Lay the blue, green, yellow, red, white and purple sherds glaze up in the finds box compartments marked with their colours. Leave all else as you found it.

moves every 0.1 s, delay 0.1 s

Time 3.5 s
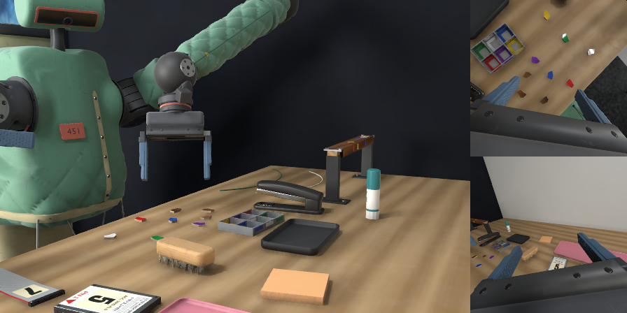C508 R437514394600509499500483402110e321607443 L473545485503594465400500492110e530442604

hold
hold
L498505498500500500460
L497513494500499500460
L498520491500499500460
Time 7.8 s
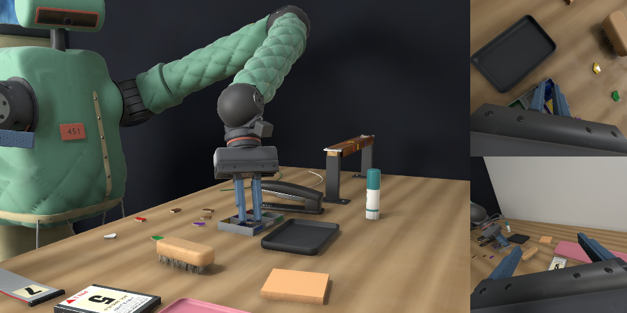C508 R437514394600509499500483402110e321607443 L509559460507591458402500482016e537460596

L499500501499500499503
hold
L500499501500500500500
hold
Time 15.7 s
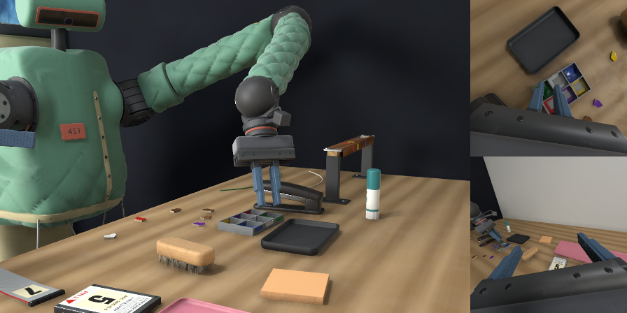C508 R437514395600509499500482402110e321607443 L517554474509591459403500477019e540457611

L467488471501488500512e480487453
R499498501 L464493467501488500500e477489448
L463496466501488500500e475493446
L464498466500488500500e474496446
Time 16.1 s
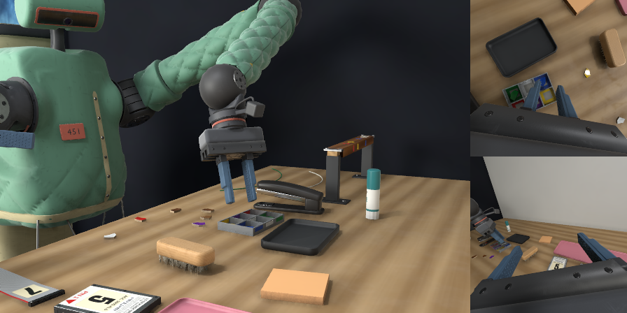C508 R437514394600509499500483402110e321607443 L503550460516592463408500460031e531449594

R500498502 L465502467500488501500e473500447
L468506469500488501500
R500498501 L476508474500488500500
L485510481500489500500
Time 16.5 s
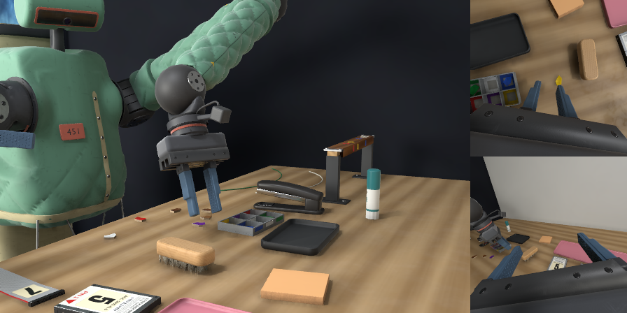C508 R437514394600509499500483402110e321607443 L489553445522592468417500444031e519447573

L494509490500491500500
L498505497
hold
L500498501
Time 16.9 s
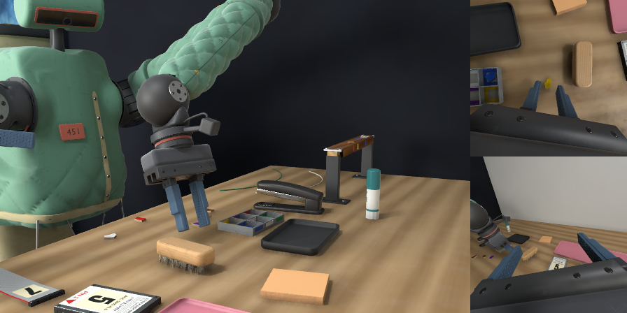C508 R437514394600509499500482402110e321607442 L486556441525592470423500436031e514449563

hold
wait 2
L502506499500499500500e498508491
R500498502 L504513497e499512488
L504513497500499500500
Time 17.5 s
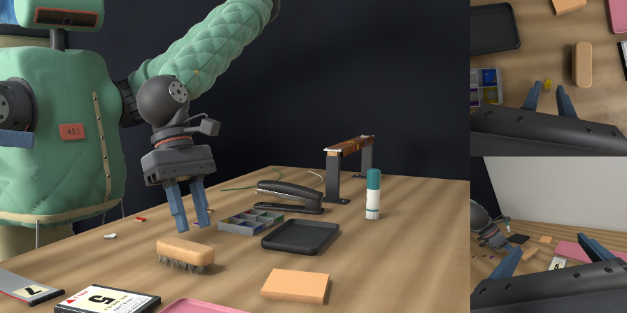C508 R437514394600509499500482402110e321607442 L486557441525592470424500435031e514449563

L503510498
L501507499500499500500
L500502500
L500499501
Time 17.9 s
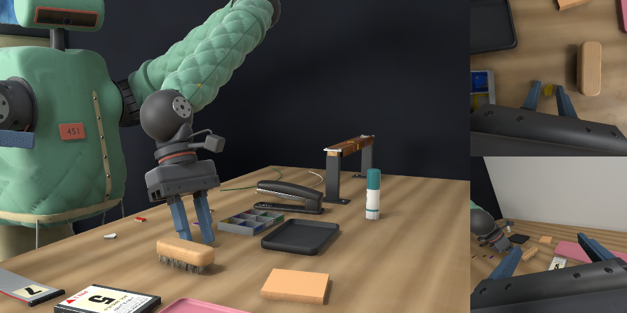C508 R437514394600509499500483402110e321607442 L488563439526592471425500434031e514452560

L500499501499500500482
hold
hold
hold
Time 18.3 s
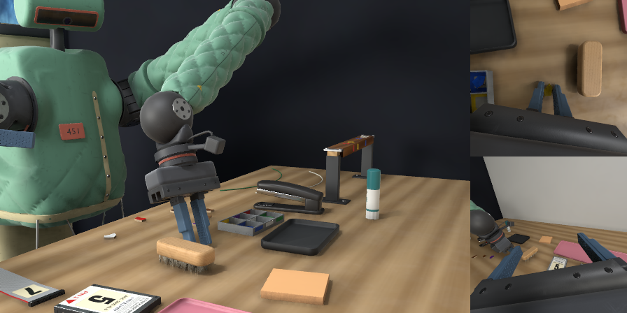C508 R437514394600509499500482402110e321607443 L488563439526592471425500434015e514453560

hold
hold
L500492502
L500486502500501500500
L502479506500505500500
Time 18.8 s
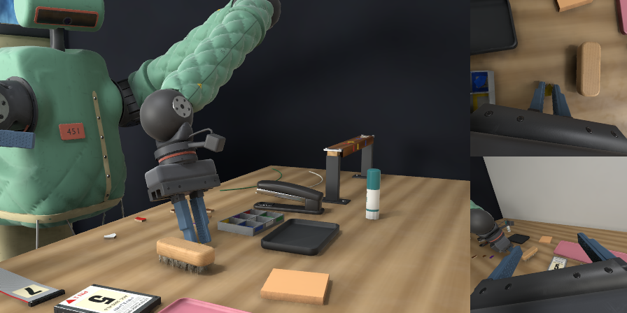C508 R437514394600509499500483402110e321607443 L488561439526592471425500434016e514452560

L505477512500510500500e509496516
L511478523499513500500e516495528
L515482533499515499500e523499537
L519488539499516499500e528504543
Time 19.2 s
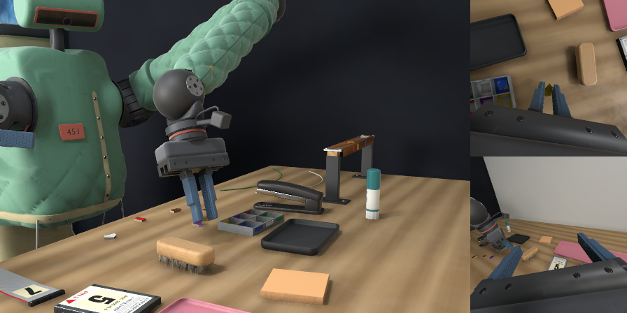C508 R437514394600509499500483402110e321607442 L491553446521592466415500447016e518448570

L519496539499516500500e527509541
L517503534499515500500e525513536
L514506529500515500500e522516530
L509508520500513500500
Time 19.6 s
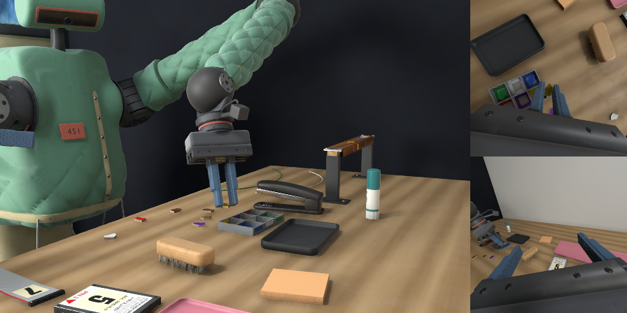C508 R437514394600509499500482402110e321607443 L499552461513591461405500468016e529449590

L504509512499511500500
R499498501 L501505506
L500500503500502500500
L499498501
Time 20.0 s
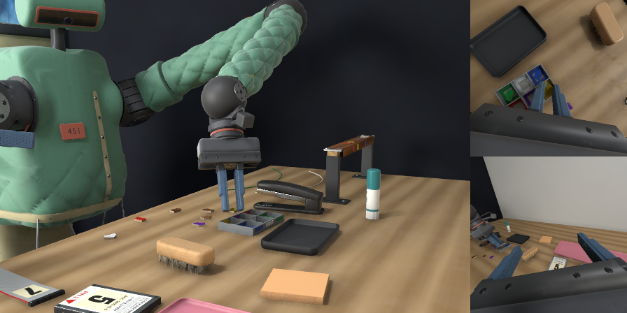C508 R437514394600509499500483402110e321607443 L501555466508591459402500481016e535454598

hold
R500498502 L500499501
L500504501
L500510501
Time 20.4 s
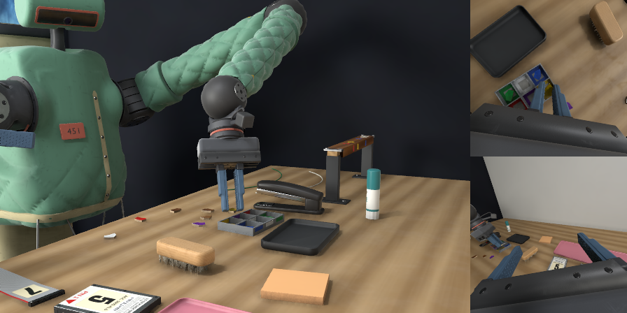C508 R437514394600509499500483402110e321607443 L501556465508591459402500481016e535454598

L500510501
L499506501
L499502502
L500500502500499500510
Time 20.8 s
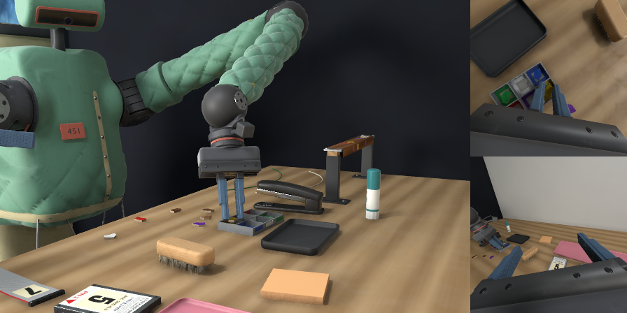C508 R437514394600509499500483402110e321607443 L501560465507591459402500481016e536456597

L500499501500499500503
hold
hold
hold
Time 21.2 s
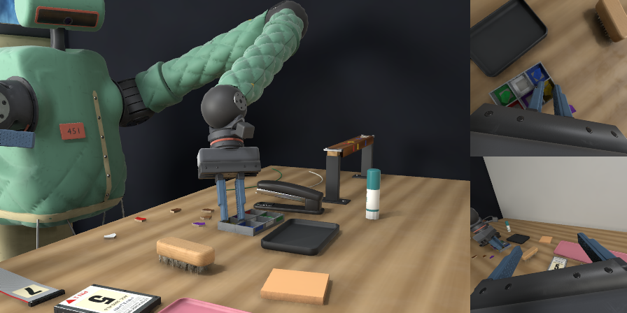C508 R437514394600509499500482402110e321607443 L501560465508591459402500481019e536456596

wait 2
L499492502e498499497
L498486502e497495499
L491482504500496500500
L482480508501490500509
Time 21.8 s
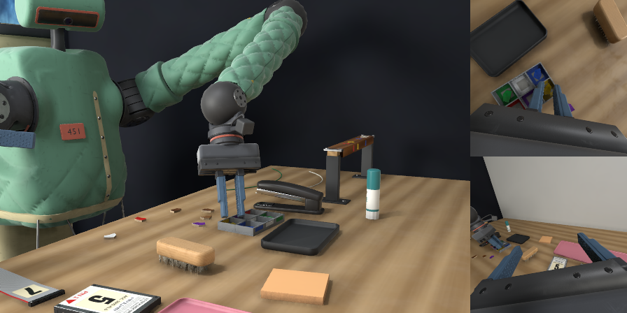C508 R437514394600509499500483402110e321607443 L501557466508591459402500481019e535454597

L469482512502487500500
L458487516502485500513e479476482
L453493518502485501500e476476478
L453496518502485501500e477480476
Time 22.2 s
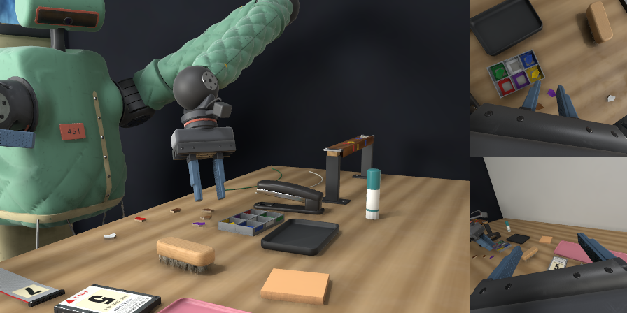C508 R437514394600509499500482402110e321607443 L488551470515592463407500463032e528444593

L453499517501485501500e477484474
L454502517501485501500e476487472
L458505515502484501500e477491470
L465508513502485502500e479497470
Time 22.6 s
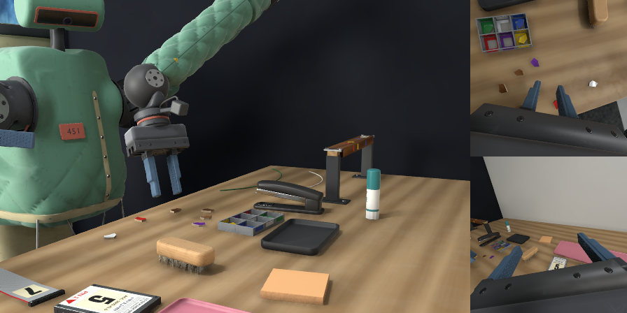C508 R437514394600509499500483402110e321607443 L468551477522593469418500443032e517434584

L476511509502487502500
L489511504501489501500
L496507502
L499501502500498500500
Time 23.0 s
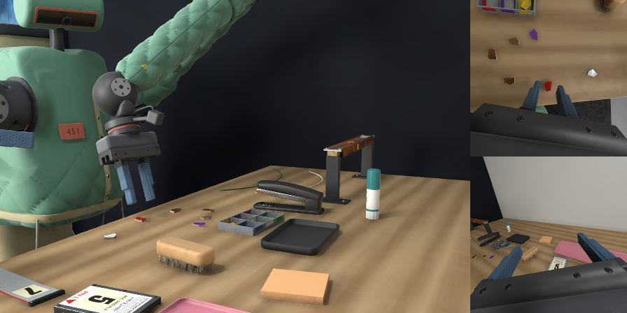C508 R437514394600509499500483402110e321607442 L457556481525594476432500427032e509432574

hold
hold
L501506499500499500500
L504513497500498500500
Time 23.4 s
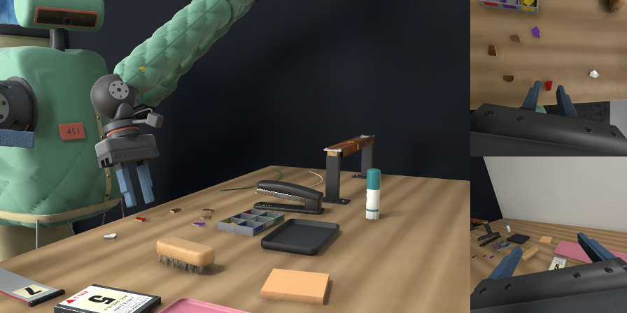C508 R437514394600509499500482402110e321607442 L457556481526594477433500426032e509433574

L504514497
L503511498500499500500
L502506500
L501502501499499500500
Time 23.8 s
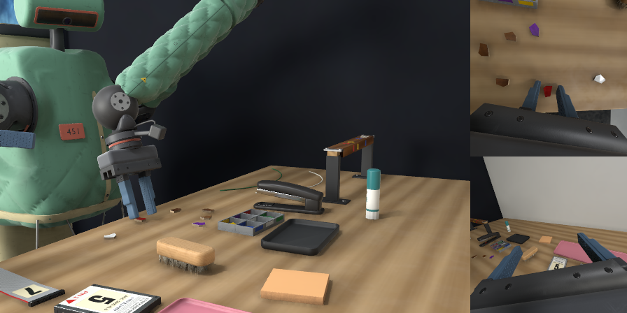C508 R437514394600509499500483402110e321607442 L458562479526594478435500424032e510436570

L500500501
hold
L500499501
L500499501500500500482
hold
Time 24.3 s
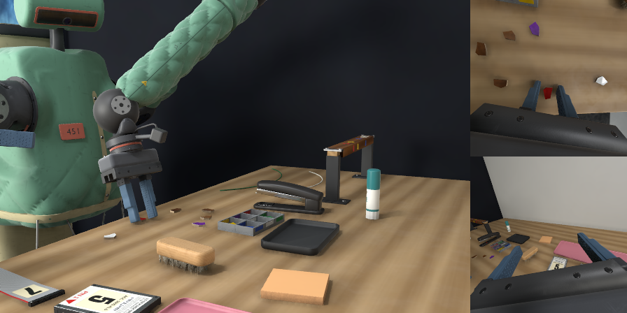C508 R437514394600509499500482402110e321607442 L458563479526594477435500424032e510437570

hold
hold
hold
hold
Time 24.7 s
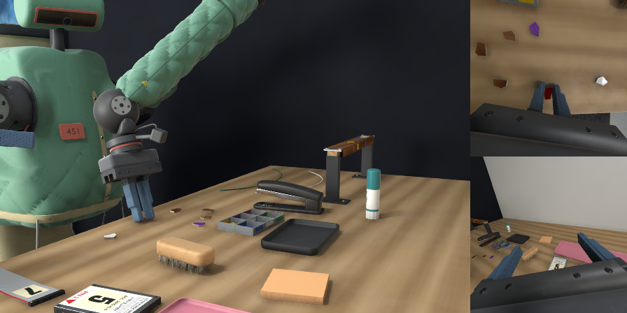C508 R437514394600509499500482402110e321607442 L458563479526594477435500424016e510437570

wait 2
L500493502e498499499
L501486502500501500500e499496503
L506480501500504500500e504496511
L514477501499508499500
L526478502499511499500
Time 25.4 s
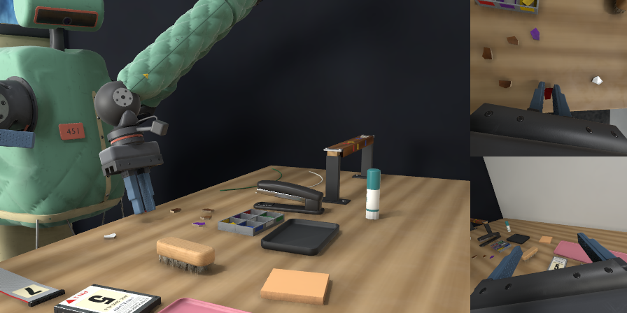C508 R437514394600509499500483402110e321607442 L460558479526594477433500426016e510434573

L538481502499513499500
L544487503499514499500e527511534
L547491503499514499500e526513534
L547494502498514499500e526517532
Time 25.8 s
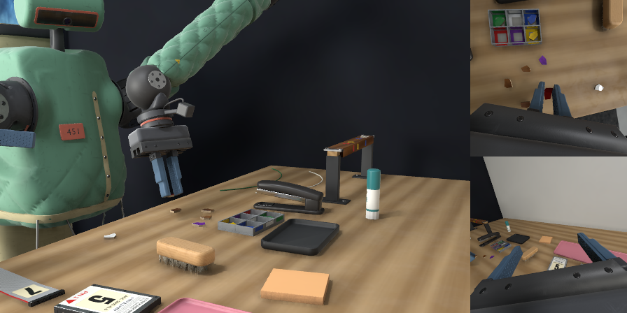C508 R437514394600509499500482402110e321607442 L475551480522593471420500439016e519435588

L547497502498514499500e526521530
L545500503499513499500e524523528
L546503503499513499500e523525526
L540506503498513500500e521526522
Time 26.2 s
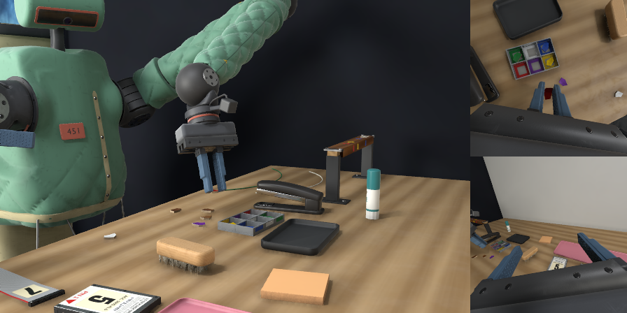C508 R437514394600509499500482402110e321607443 L495550480517592465409500458016e530442604

R499498501 L534507503498513499500e519525519
L522509502498512499500e514523511
L512509501499510499500e510519504
L505505501500505500500e506513499
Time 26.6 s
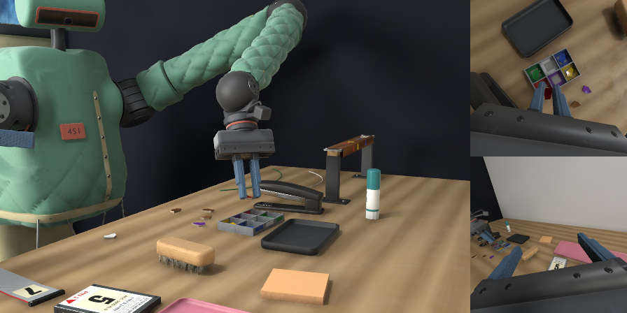C508 R437514394600509499500482402110e321607443 L510554481510591460403500476016e538451613

Le503507497
hold
hold
L500504501
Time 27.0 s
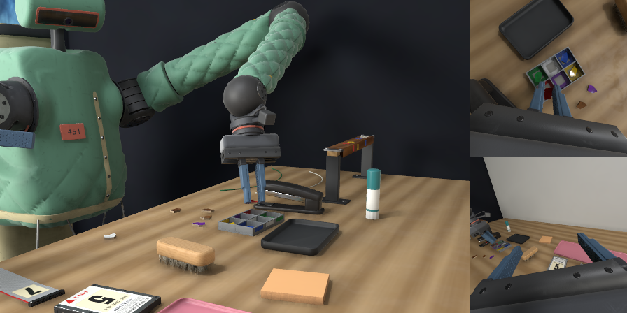C508 R437514394600509499500483402110e321607443 L511555481508591460402500480016e539454614

L500510501
L499509501
L499506502
L499502502
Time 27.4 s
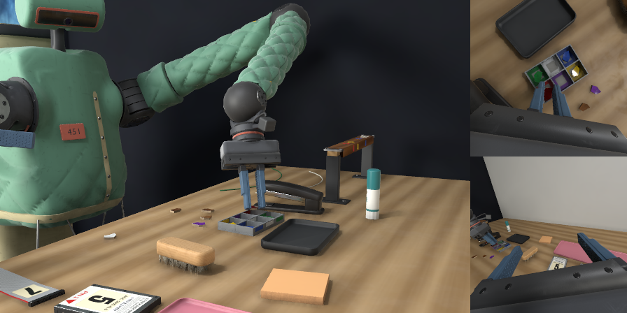C508 R437514394600509499500483402110e321607443 L511559481508591460402500480016e540456613

L500500501499500500503
L500499501
L500499501500500500500
hold
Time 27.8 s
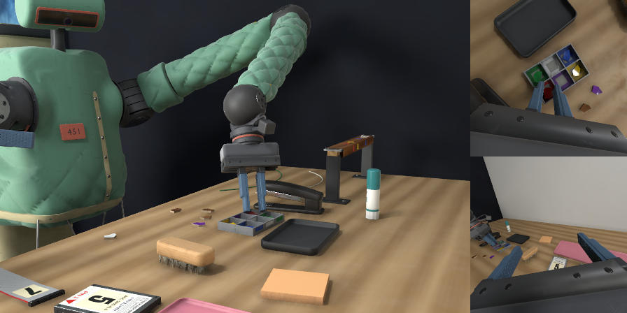C508 R437514394600509499500482402110e321607443 L511560481508591459402500480019e540456613

hold
hold
hold
hold
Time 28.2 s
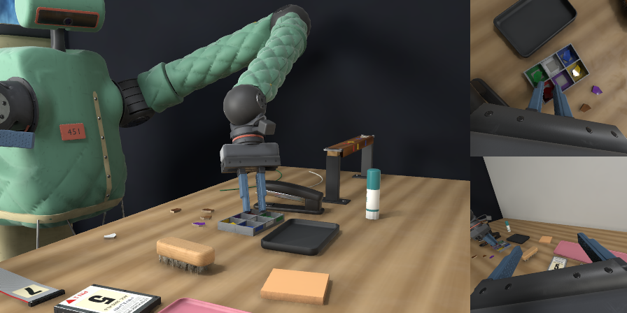C508 R437514394600509499500483402110e321607443 L511560481508591460402500480019e540456613

hold
L499493502e499498496
L498487501
L491483498
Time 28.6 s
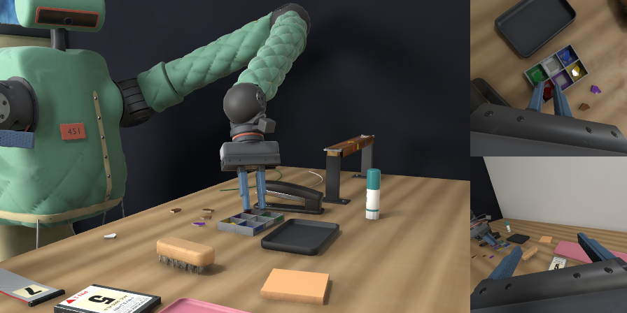C508 R437514394600509499500482402110e321607443 L511558481508591460402500480019e540455613

L481483494500501500500
R500498501 L468484489500502500500e491492478
L459487485501503500505e488491470
L455491483501505500500e487494465
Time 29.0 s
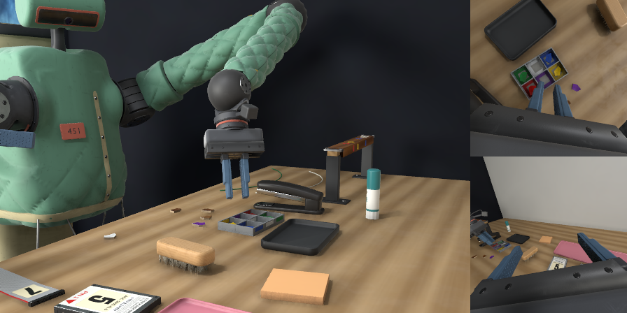C508 R437514394600509499500482402110e321607443 L501552477507591460402500483019e537451609

L454494483501505500504e488497465
L453496484500505500500e487499463
L453498483500506500504e487501463
L455499483501506501500e486502462
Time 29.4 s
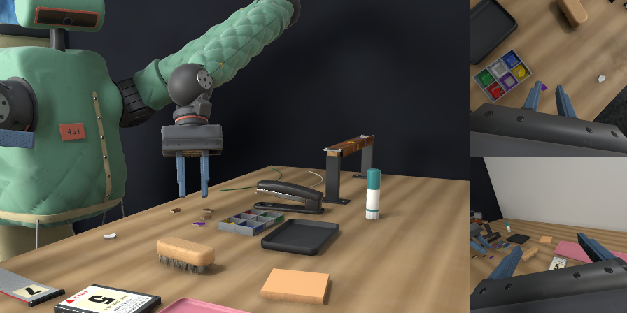C508 R437514394600509499500483402110e321607442 L481550469504592461401500490033e530447595

L454501482501505501500
L454502482500505500500
L455504483500505500500e483507461
L461505484501505500500e483508464
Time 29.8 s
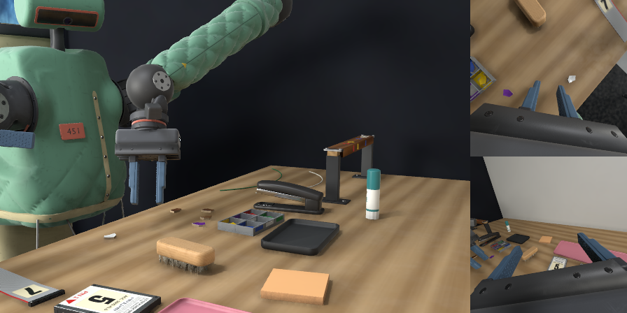C508 R437514394600509499500483402110e321607443 L460551460501592462400500498033e523446580

L468507486501505500500e487511469
L478509489500505500500e492513475
L487508493500504500500e496512482
L494504498e499510489
